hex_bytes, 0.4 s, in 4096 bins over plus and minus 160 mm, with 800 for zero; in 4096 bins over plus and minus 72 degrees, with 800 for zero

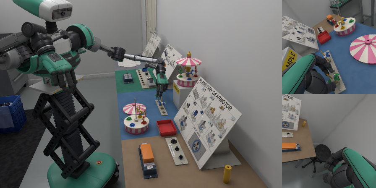R -271 302 695, -1 100 0, 79 1 -61, 13, tips 15 33 124, 24 61 126, 6 61 125, -10 40 66, -21 39 60. L 93 643 1355, -14 99 -7, -14 5 99, 24, tips 15 -27 125, 24 -66 125, 6 -66 125, -10 -40 66, -22 -39 59. Base. Camera 1512, -2 43 90, 100 4 0

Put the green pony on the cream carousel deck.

800800800800800800DEA8008008008008008008008008008008008008008008007F080289A800800800C0E800800800800800800800800800800800800800800800800800800
